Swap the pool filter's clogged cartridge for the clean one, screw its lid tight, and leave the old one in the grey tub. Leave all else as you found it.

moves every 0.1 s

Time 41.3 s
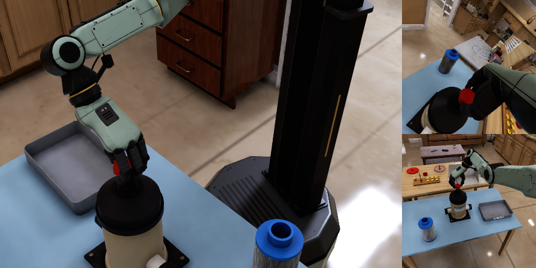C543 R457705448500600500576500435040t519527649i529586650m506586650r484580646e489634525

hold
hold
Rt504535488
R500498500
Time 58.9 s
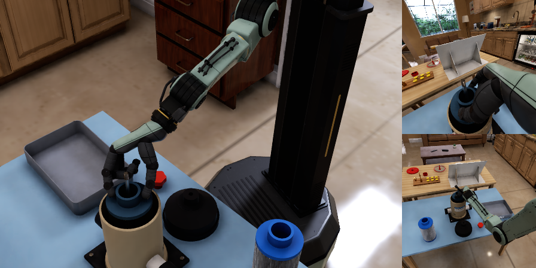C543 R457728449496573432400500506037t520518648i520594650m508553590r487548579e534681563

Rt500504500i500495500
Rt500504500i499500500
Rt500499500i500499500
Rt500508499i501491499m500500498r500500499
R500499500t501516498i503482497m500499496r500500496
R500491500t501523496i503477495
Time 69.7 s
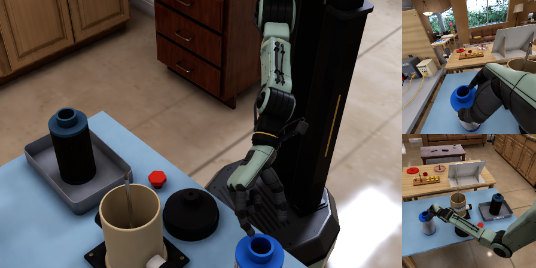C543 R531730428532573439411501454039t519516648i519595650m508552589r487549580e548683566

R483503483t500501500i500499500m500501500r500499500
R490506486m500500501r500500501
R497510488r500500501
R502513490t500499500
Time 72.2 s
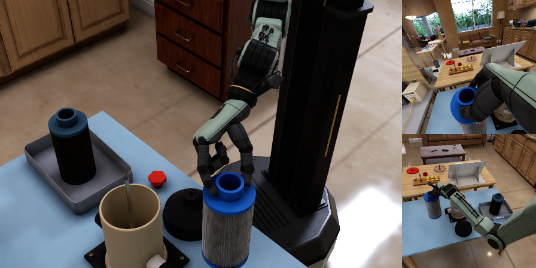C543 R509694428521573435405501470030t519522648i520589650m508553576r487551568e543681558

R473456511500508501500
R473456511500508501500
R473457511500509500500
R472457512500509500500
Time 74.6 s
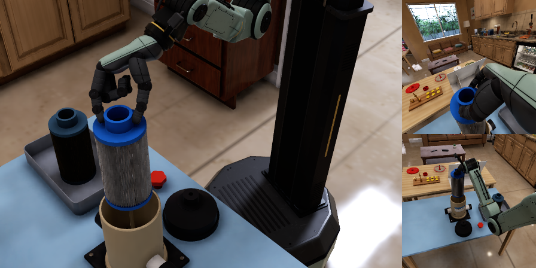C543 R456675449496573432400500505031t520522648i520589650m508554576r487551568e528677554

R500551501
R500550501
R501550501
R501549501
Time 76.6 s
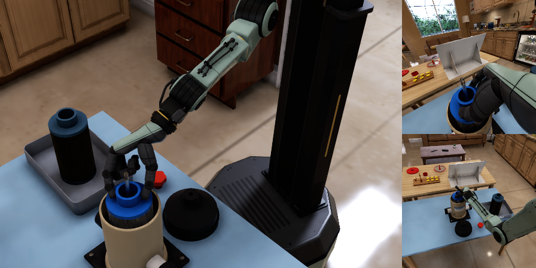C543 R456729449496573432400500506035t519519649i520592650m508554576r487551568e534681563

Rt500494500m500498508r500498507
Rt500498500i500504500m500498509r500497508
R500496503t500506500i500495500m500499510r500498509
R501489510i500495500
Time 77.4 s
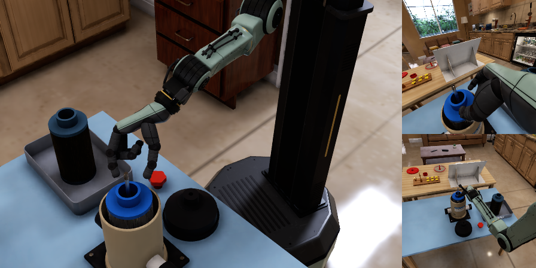C543 R459721460495573432400500507032t519521649i520592650m508552589r487548580e539684572

R530512534500505500500i499500500
R534522533500506500500t500501500i500501500
R536529530499507500500i500501500
R535535526499508500500
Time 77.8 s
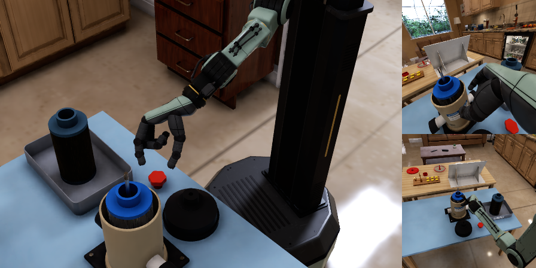C543 R473729475489573433401500517032t519521649i519592650m508552590r487548580e549686588

R533539522500508500500
R532542520500507500500
R529543517500506500500
R525544513500505499500
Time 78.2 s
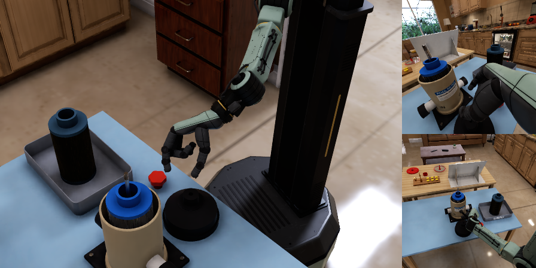C543 R487747484480573434404499528032t519521649i519592650m508552590r487548580e552686596

R518539508500504499500
R510530502
R503519499501501499500
R501508499
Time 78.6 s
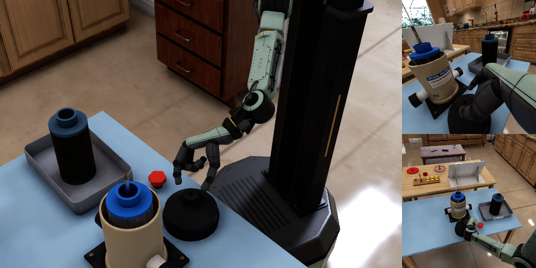C543 R492761486478573435405500532032t519521649i519592650m508552590r487548580e550686592

hold
hold
R500500500500500500500
hold
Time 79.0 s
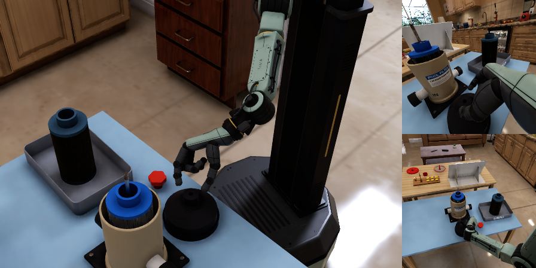C543 R492761486478573435405500532032t519521649i519592650m508552590r487548580e550686592

hold
R499507497t500503500i500496500
R499515495
R499517495t501509499i501491499m500500497r500501498
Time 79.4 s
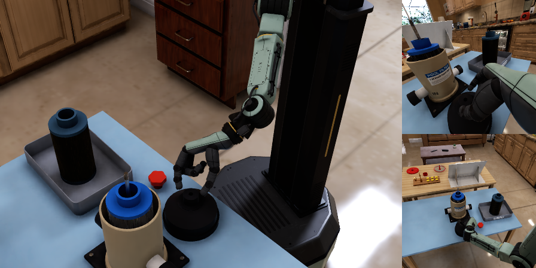C543 R492765485478573435405500532029t519523649i520589650m508552590r487548580e550686589

R499515496t500502500i500498500m500501500r500501500
R499509497t500503500i500496500m500500501r500500501
Rt500499500i500499500
Rt501507499i501492499m500500499r500500499
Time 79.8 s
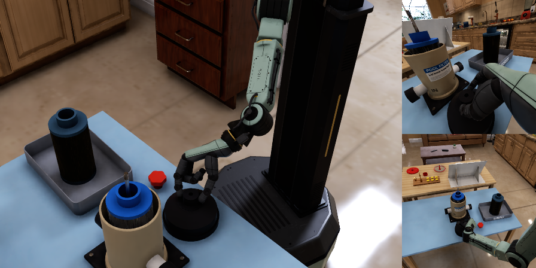C543 R491769483478573435405500532024t520526649i520585650m508552589r487548580e549686586

Rt501514497i502486497m500499496r500500496
Rt501517496i502483496
Rm500500496r500500496
Rt501517497i502483496m500500496r500500497
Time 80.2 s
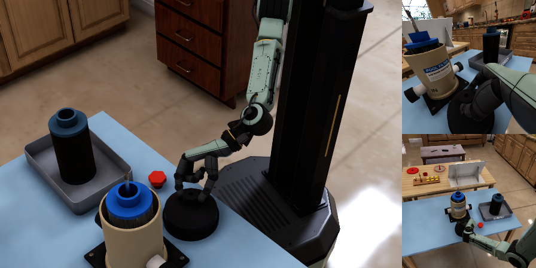C543 R491769483478573435405500532021t520528648i520583650m508551585r487549576e549686586

Rm500500496r500500497
R500498500m500500496r500500497
R500491500
R500482500m500500496r500501497
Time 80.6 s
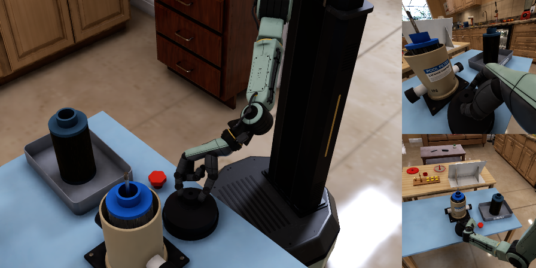C543 R491767483478573435405500532021t519528648i520583650m508552580r487549572e549686587

R500471500
R500460500500499500500t503517496m500501497r500501497
R499453500500498500500
R498450499499497500500m500502499r500501498
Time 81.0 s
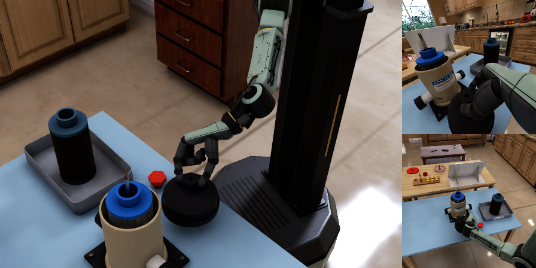C543 R491751483479574435405500531021t519528648i520583650m508553577r487550569e551686594

R498449499499497500500
R497448499500497501500
R497448498500496501500
R496448496499496500500
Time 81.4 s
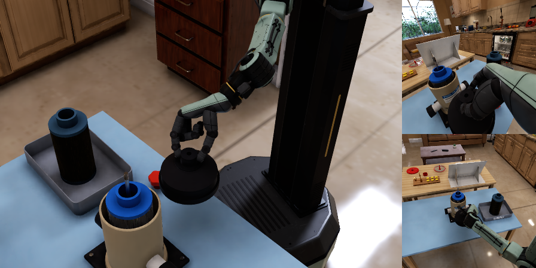C543 R490728483483573434403500525021t519528648i520583650m508554576r487551568e552685599

R494449495499496500500m500500499r500501499
R491449494500495500500
R488451491500495500500
R485452487499496501500
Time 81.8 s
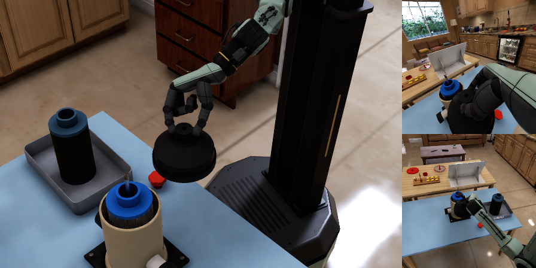C543 R487706480488573433402501518021t519528648i520583650m508554576r487552567e552686595

R482454484499496501500
R480456481500496500500
R477461476500496500500
R473467472500496500500
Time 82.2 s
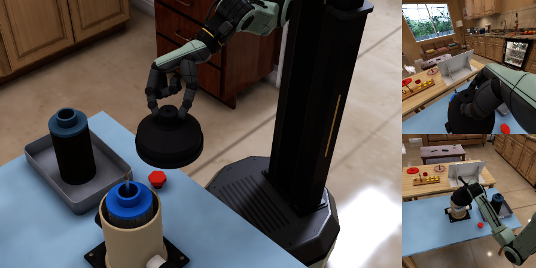C543 R478687471492573432401500512021t519528648i520583650m508554576r487552567e545685580

R468479468500497501500
R465490466500497501500
R467502467
R470507471499499500500
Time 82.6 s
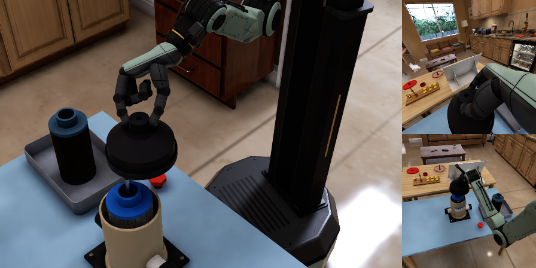C543 R463682456495574432400500507021t519528648i520583650m508554575r487552567e535681563

R477508479499499500500
R485506487
R493504494
hold
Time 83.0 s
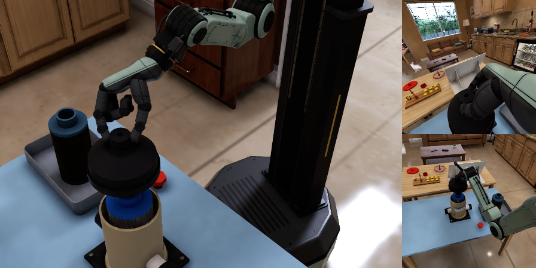C543 R456685449496573432400500506021t519528648i520583650m508554575r487552567e530679557

hold
hold
hold
hold
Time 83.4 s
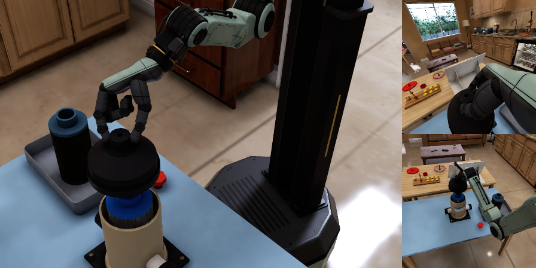C543 R456685449496573432400500506021t519528648i520583650m508554575r487552567e530679558

R502507501
R504515502
R503525502
R501532501
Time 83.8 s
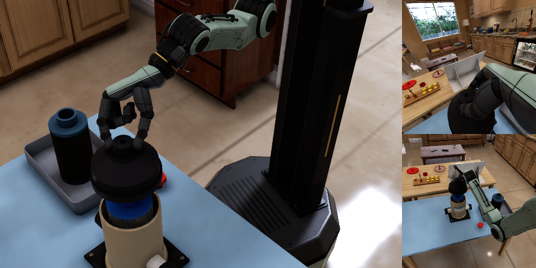C543 R457692449496573432400500506021t519528648i520583650m508554575r487552567e532680560

R500533501
R500528500
R500522500
R501519501
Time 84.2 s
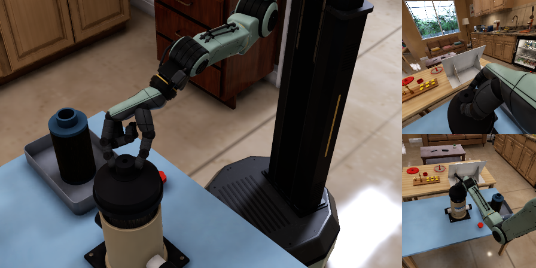C543 R457705449496573432400500506021t519528648i520583650m508554575r487552567e534681562

R501518501
R500519501
R500518501
R501517501
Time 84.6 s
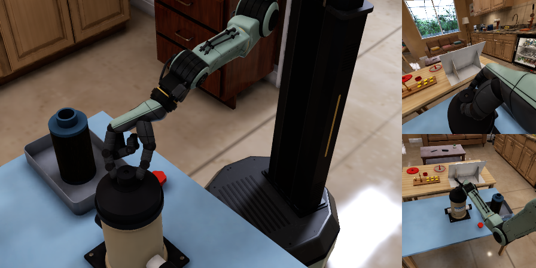C543 R457713449496573432400500506021t519529648i520584650m508554575r487552567e534681563

R501514500
R501511500500499500500t503512497i502487497
R500506501t501504499i501496499
Rt500499500i500501500
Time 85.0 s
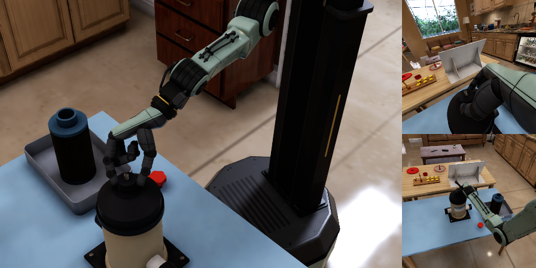C543 R457718450496573431400500505022t520528648i520584650m508554575r487552567e534681564

hold
Rt499499500
Rt499499500i500501500
Rt499497500i500503500
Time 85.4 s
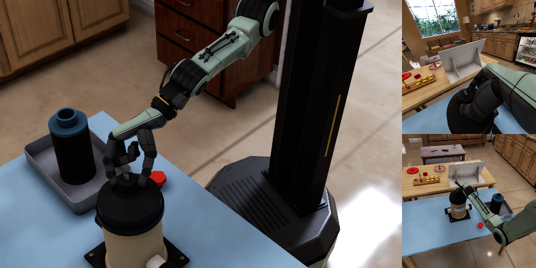C543 R457718450496573432400500505024t520527648i520586650m508554575r487552567e534681564

Rt499493500i500507500m500499504r500499504
Rt500494500i500505500m500499507r500498506
Rm500500507r500499507
R500497502i500501500m500500507r500499507
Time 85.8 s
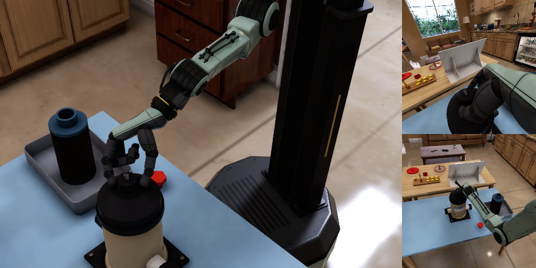C543 R457718450496573432400500505033t519521648i520592650m508553582r487550573e534681564

R501490508t500497500i500503500m500500507r500499506
R501483516r500499505
R502477523m500500504r500499503
R502476523
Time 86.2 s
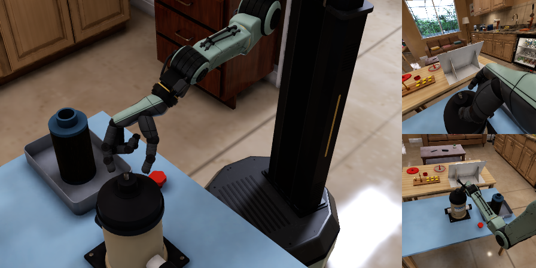C543 R458711456496573432400500506036t519518648i520594650m508553589r487549579e536683569

R501481518
R500488511
hold
hold
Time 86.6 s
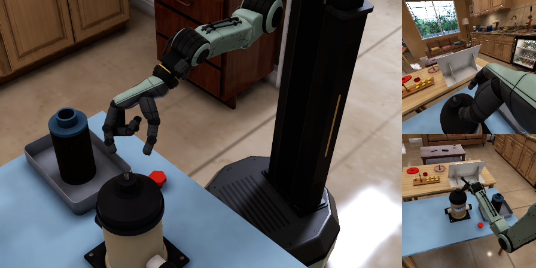C543 R458706462496573432400500505037t519518648i520594650m508553590r487548580e538684572

hold
R500499500
hold
hold
Rt500497501i501504501m499500504
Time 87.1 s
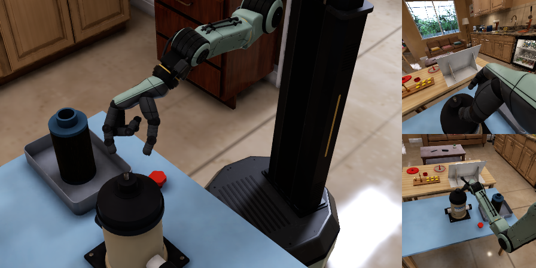C543 R458706461496573432400500505037t519518648i520594650m508553590r487548580e538684572

Rt500488502i503513502m498503522
Rt500478501i506520501m498528548
Rt501475499i507524498m500557553
Rt501481497i508518497m502567535
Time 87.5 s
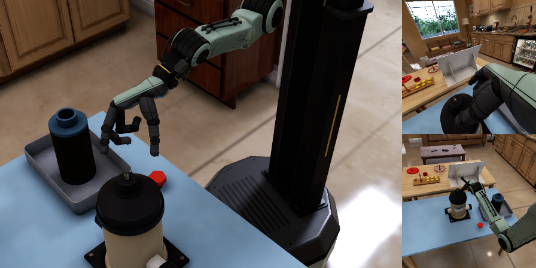C543 R458706461496573432400500505080t519497650i525615651m506577638r487548580e538684572

Rm502540512
Rt500496499m501523501
Ri501501500
hold
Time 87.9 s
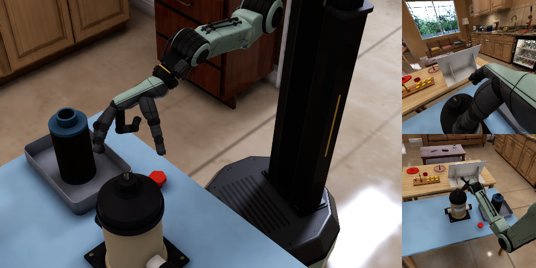C543 R458706461496573432400500505116t520487647i531626649m508624650r487548580e538684572

R500502502t500508501i500494501m500496499
R500508509502499501500t500511501i500490501m500491500
R500517517504496502500t500512501i500488501m500488500
R501526525506492502500t500510500i500490500m500489500
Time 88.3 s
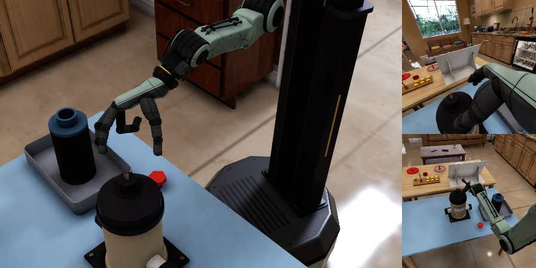C543 R458710465497575434400498503100t520497649i531616650m508617650r487548580e539684575

R503532530508490503500t500510500i500490500m500489500
R504534531510488504500t500510500i500490500m500489500
R504533529511487505500t500511500i500489500m500489500
R504532525512486505500t500510500i500489500m500489500
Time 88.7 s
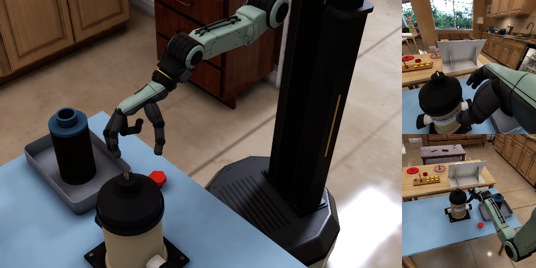C543 R460724479503584446402493484074t520510649i531603650m508603650r487548580e544686583

R504531523512486505500t500503500i500499500m500499500
R504530522512487505500t500498500i500500499m500499500
R504530521512487504500t499500500i500498500m500498500
R505530520511487504500t500501500i500499500m500499500
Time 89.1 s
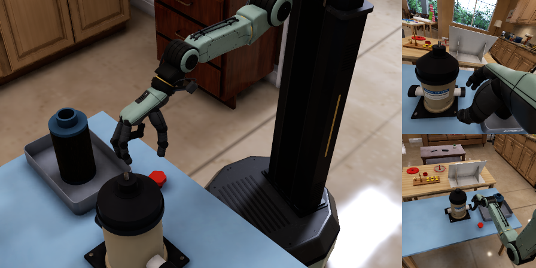C543 R462739489507593463408491462067t520512649i531598650m508599650r487548580e546686586

R505531520511486505500t500509499i500496500m500496499r500500498
R505532520512486505500t500501500i500498500m500498500r499500500
R504533520512487505500t500502500r500500501
R505536521512487505500r500500501
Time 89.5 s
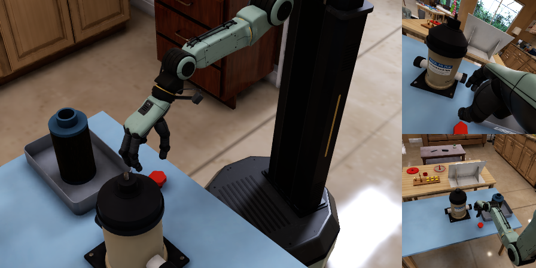C543 R464753499505598481419493442060t519517649i531595650m508596650r486548579e547686587

R505538522511487504500
R505540522510488504500
R505538520509490504500
R504529515506494502500
